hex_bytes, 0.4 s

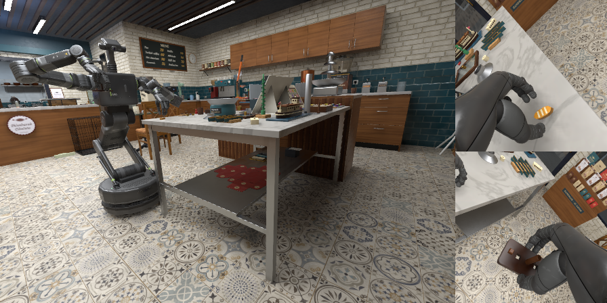R -723 -78 1189, 0 100 0, 93 0 -36, 45, tips 15 15 124, 24 75 126, 6 76 125, -10 42 56, -22 42 51. L -469 89 1405, 0 100 0, -72 0 69, 46, tips 15 -15 124, 24 -75 125, 6 -75 125, -10 -40 66, -21 -39 59. Base. Camera 934, -1 27 96, 100 4 0

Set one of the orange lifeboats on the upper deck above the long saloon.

800800800800800800ADE80080080080080080080080080080080080080080080080D81D8C1800800800A2B8027D180080083F800800840800800800800800800800800800800
